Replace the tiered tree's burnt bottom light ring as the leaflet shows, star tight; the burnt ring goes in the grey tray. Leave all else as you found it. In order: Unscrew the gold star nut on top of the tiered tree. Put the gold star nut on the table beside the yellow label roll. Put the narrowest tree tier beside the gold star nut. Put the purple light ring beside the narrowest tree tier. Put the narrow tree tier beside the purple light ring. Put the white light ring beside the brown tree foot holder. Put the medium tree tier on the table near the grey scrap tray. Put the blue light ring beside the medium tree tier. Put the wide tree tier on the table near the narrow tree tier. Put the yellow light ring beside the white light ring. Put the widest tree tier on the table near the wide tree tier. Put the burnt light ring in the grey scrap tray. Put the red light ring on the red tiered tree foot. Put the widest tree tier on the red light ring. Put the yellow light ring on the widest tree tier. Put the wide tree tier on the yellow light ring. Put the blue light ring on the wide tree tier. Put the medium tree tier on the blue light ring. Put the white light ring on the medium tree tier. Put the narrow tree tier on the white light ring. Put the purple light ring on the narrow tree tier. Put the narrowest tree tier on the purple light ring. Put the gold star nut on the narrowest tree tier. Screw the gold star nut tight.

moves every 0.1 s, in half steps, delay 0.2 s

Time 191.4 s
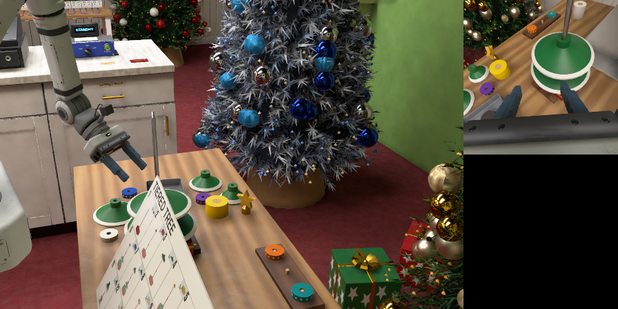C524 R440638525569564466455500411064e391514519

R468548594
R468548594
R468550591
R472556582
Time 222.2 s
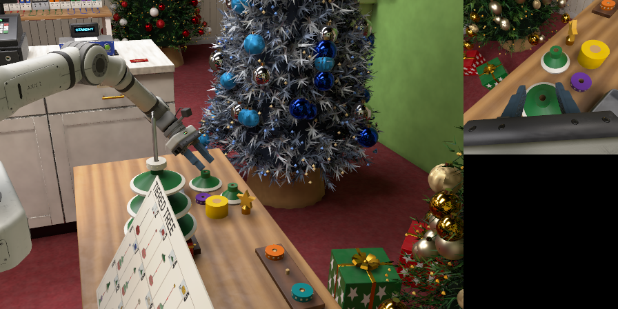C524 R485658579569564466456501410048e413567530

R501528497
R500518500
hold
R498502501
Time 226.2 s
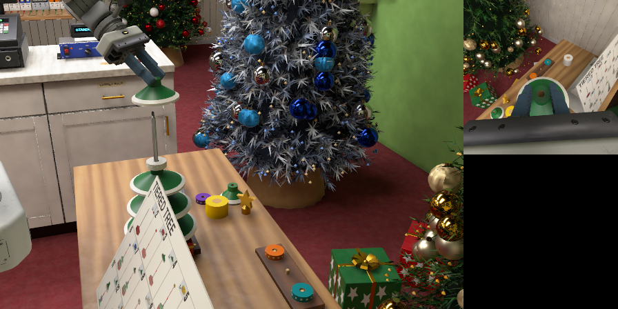C524 R461569496569564467456501410029e385472456

R500514500
hold
hold
hold
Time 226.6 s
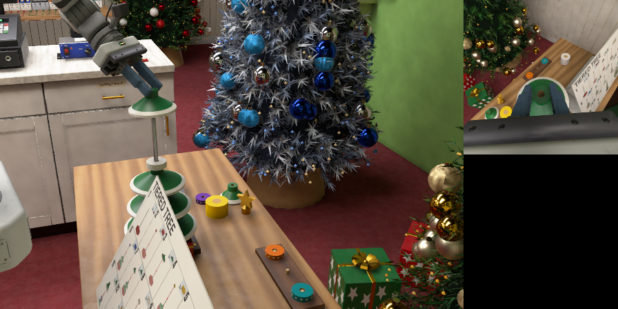C524 R461573494569564466456500410029e385472456

R503506501
R503514498
R503524498
R502530499
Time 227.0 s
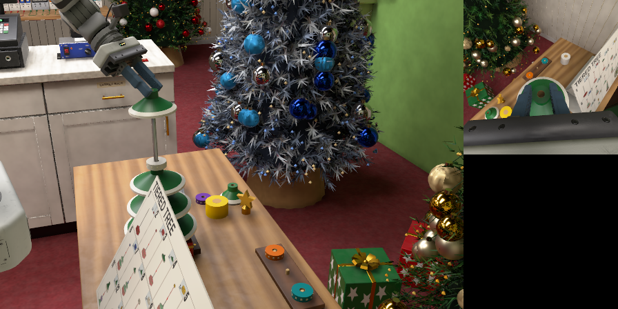C524 R461575493569564466456500410029e386472457

R500538500
R500546500
R502564499
R500578500
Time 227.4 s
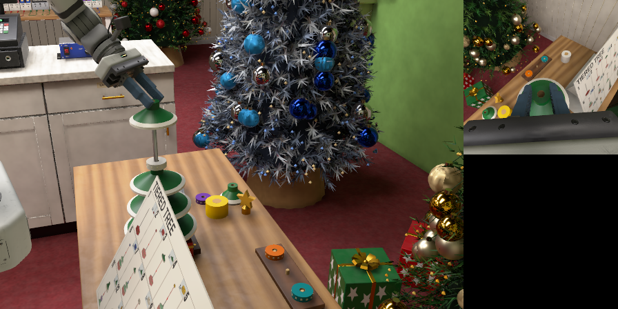C524 R461581493569564466456500410029e388473460

R503584501
R502578499
R502558499
R502538499
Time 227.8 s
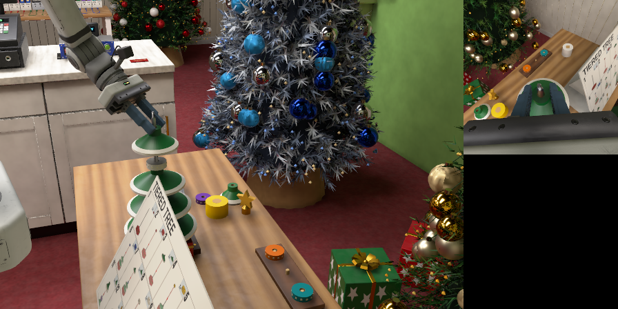C524 R461599493569564466456500410029e397480475

R502524499
R502518499
hold
hold
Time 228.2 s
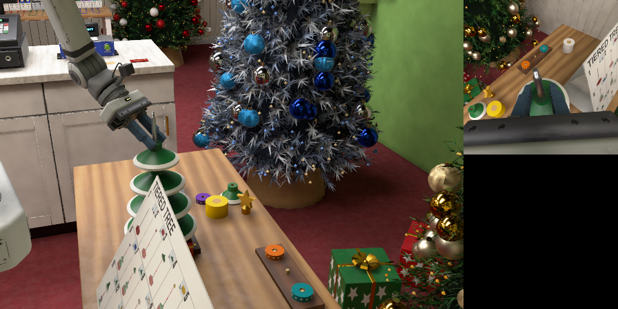C524 R461604493569564466456500410029e399483480

R503508501
R502504499499500503510
R502502499
hold
hold
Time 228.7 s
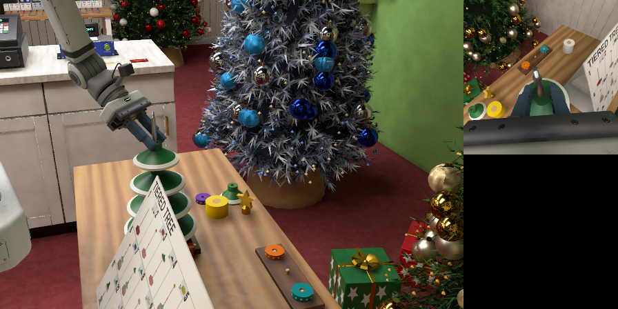C524 R461604493569564466456500410033e400483480

R497498502501500502525
R488494507
R473486514
R452476522
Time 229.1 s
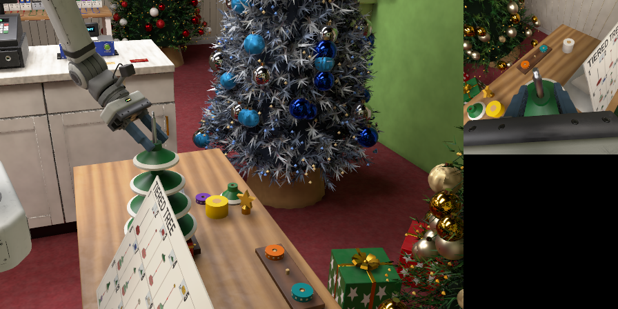C524 R461604494568565466456500410052e399483480

R436468529
R432466531
R439472534
R463496539500496500500
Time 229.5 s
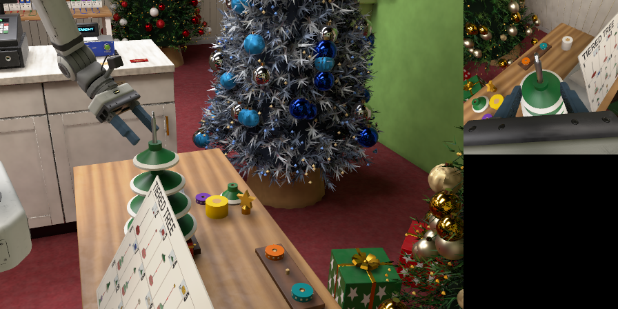C524 R451599499569565466456500410064e390480478

R490520546500492500500
R520548553500488500500
R540564560500486500500
R549574562500484500500
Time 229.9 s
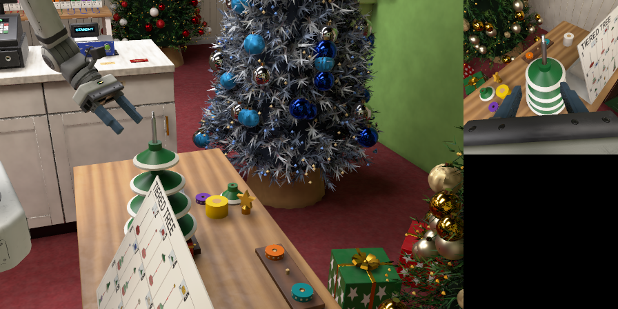C524 R444598506570564468458500409064e388481481

R550576564500482500500
R549576562500482500500
R550576561502482499500
R551576562503482501500
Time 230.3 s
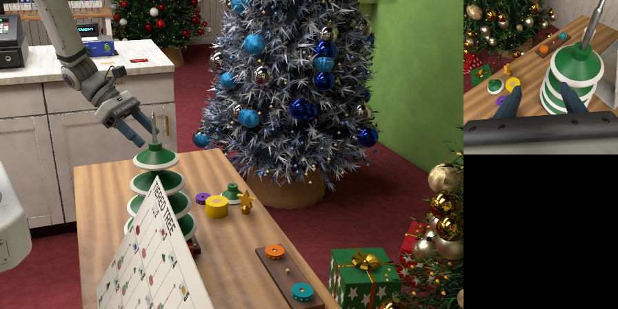C524 R455615520573564477470499405064e398495499

R550574564503482501500
R550574564500482500500
R550574564500482500500
R551576562502482499500
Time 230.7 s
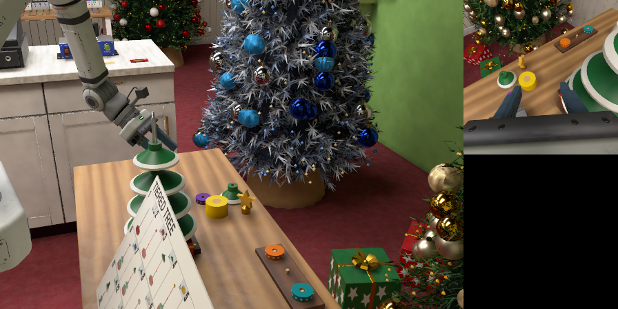C524 R466630533575564486482500402064e407509510

R549574562502482499500
R547574558500484500500
R545574555501484502500
R538576547503486501500
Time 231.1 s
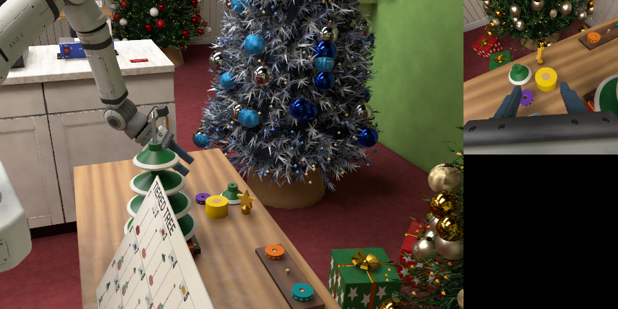C524 R476646546577564495493499400064e415525518

R529574536502490499500
R515560521500494500500
R507542508500496500500
R501520502
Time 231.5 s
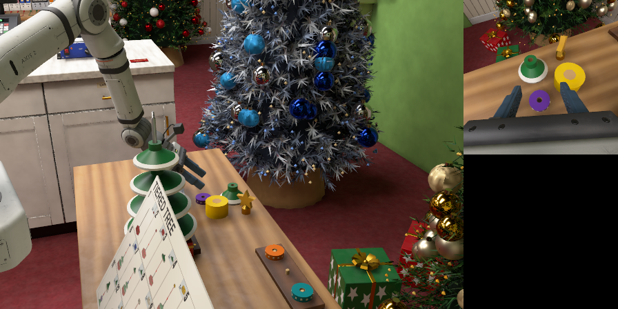C524 R483660554576564500501500400064e419537521

hold
hold
hold
R500508500
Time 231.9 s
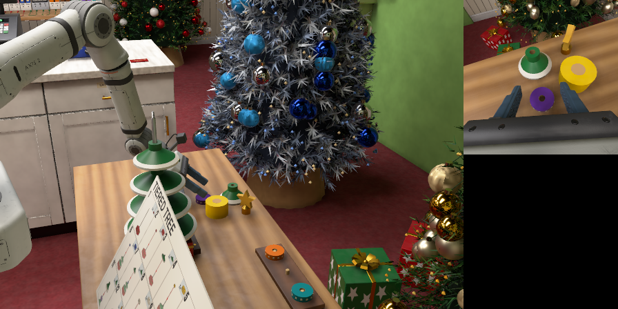C524 R484666555576564502502500400064e420543522

R500518500
R499528498
R499530498
R500526500
R500520500
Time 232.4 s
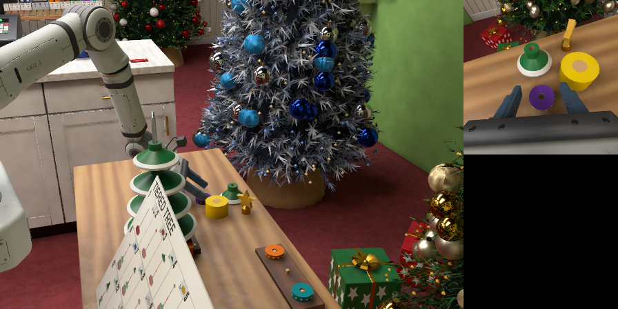C524 R484670555576564502502500400064e421547523

hold
hold
hold
R499500498500500500460
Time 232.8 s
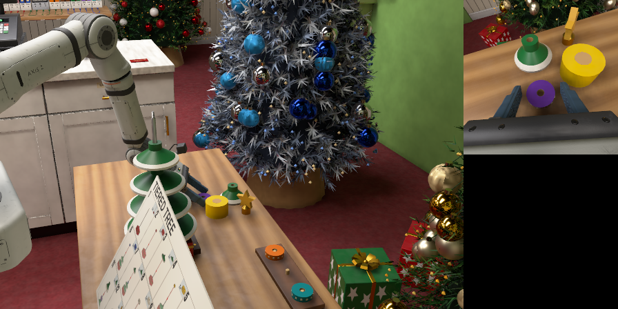C524 R484673555576564502502500400064e421550524

R500500500500500500460
R500500500500500500460
R500500500500500500460
R499500498500500500460
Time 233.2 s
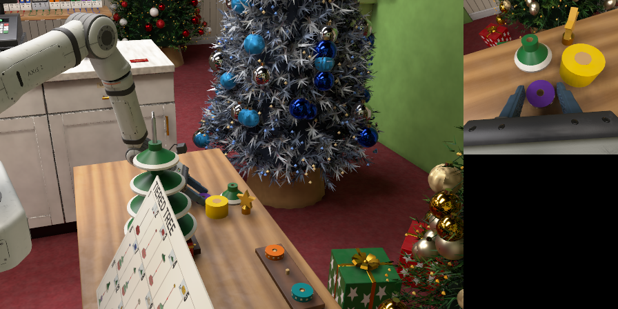C524 R484673555576564502502500400046e421550524

R499500498500500500490
R500492500500500500490
R500476500500500500490
R500450500
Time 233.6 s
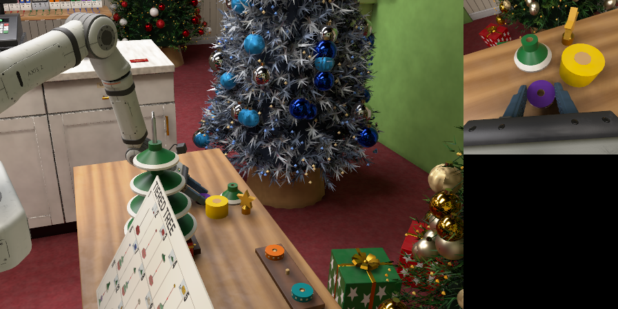C524 R484673555576564502503500400045e421550524

R500420496500502500500
R496402486500504500500
R491396473500508500500
R486398462500512500500
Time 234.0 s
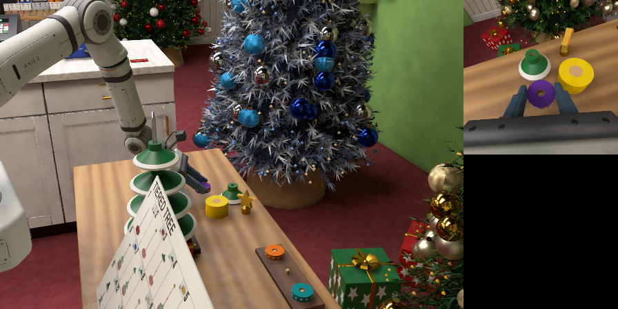C524 R484661554576564501502500400045e420541522

R485400455500514500500
R484402449500514500500
R483404447500516500500
R482404446499516498500
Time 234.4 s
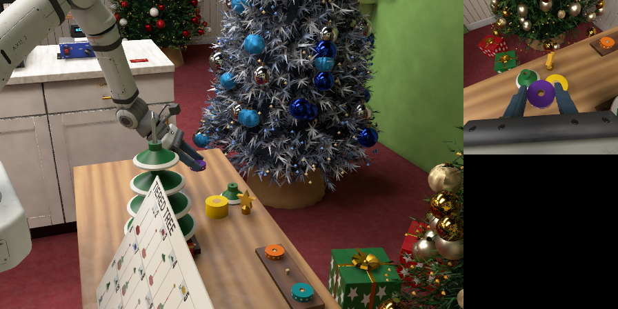C524 R480637545576565495493501400045e415517512

R482404446497516499500
R482404446498516501500
R482404446500516500500
R482404446500516500500
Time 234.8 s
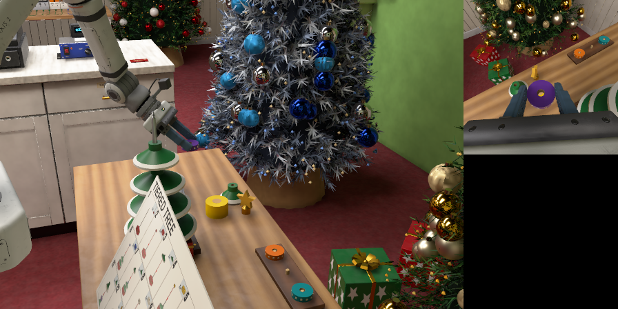C524 R476620535576564488484500401045e410504504

R482404446498516501500
R481404444498518501500
R481404444499518498500
R481406441499516498500
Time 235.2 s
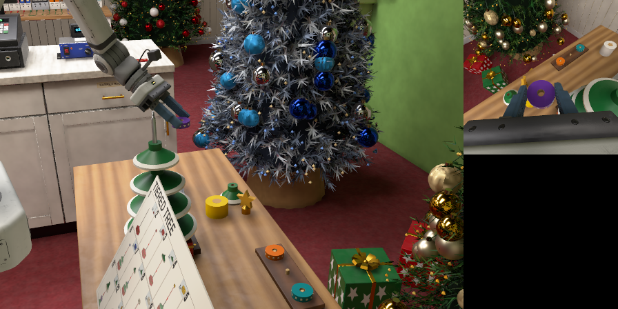C524 R472598522573565478471500404045e400486486

R479410438498516501500
R478422432498514501500
R474440425500512500500
R473468423500510500500
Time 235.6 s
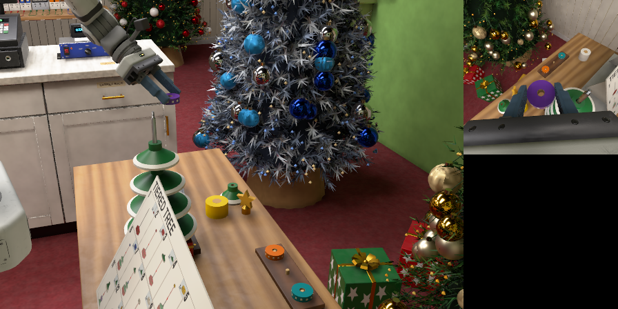C524 R467581511571565471462500407045e394479474

R474496425500510500500
R481520441
R490530468
R497526490
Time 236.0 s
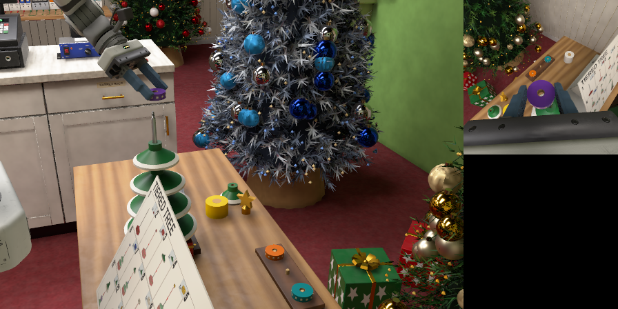C524 R461577495569565467456501410045e387473459

R499514498
hold
hold
hold
